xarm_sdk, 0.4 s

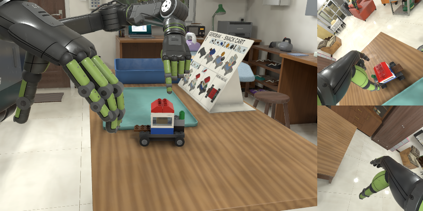R 402 -423 1046, 1 0 -100, 100 0 1, 96, tips 15 -12 123, 21 106 124, 4 106 125, -13 107 122, -28 104 102. L 523 61 968, -1 -1 -100, -7 100 -1, 60, tips 15 5 124, 15 -97 125, 6 -43 74, -10 -40 66, -22 -39 59. Base. Camera 528 -783 1180, -4 95 -31, 100 4 2
right.set_servo_cartesian([402.3, -423.2, 1045.9, 179.5, 0.1, 90.1])
right.set_gripper_position(850)
right.move_thumb(15.0, -12.0, 123.1)
right.move_index(21.1, 105.6, 124.2)
right.move_middle(4.0, 106.3, 125.3)
right.move_ring(-12.5, 106.7, 121.6)
right.move_little(-28.1, 104.4, 102.2)
left.set_servo_cartesian([522.6, 60.9, 968.1, -179.5, -0.7, -176.0])
left.set_gripper_position(534)
left.move_thumb(14.6, 4.9, 124.2)
left.move_index(15.0, -97.5, 125.0)
left.move_middle(6.2, -43.5, 74.2)
left.move_ring(-10.1, -40.2, 66.3)
left.move_little(-21.5, -39.0, 59.4)
base.move(0.0, 0.0, 0.0)

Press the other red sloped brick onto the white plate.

right.set_servo_cartesian([402.1, -423.3, 1045.9, 179.5, 0.1, 90.1])
right.move_thumb(14.9, -12.0, 123.1)
left.set_servo_cartesian([522.2, 112.4, 1024.6, -179.5, -0.8, -175.9])
left.set_gripper_position(626)
left.move_thumb(14.7, 12.1, 123.0)
left.move_index(15.0, -104.9, 124.2)
left.move_middle(6.2, -43.5, 74.3)
left.move_ring(-10.1, -39.9, 65.8)
left.move_little(-21.5, -39.1, 59.6)
